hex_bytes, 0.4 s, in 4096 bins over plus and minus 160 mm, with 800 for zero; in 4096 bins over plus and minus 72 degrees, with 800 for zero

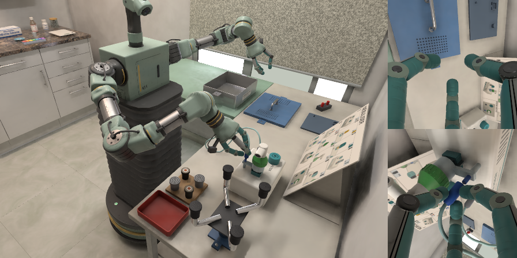R 201 539 661, 71 70 -9, -20 32 93, 15, tips 0 -15 148, 17 10 147, -6 10 144. L 376 443 1200, 56 82 -10, 82 -57 -8, 37, tips 0 27 146, 23 -13 146, -23 -13 147. Base. Camera 705, 2 57 82, 100 -4 0

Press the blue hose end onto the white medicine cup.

84381E8297EB7FD815FFF800800800800800800800800800800800800800800800BC5800800800800800800800800800800800800
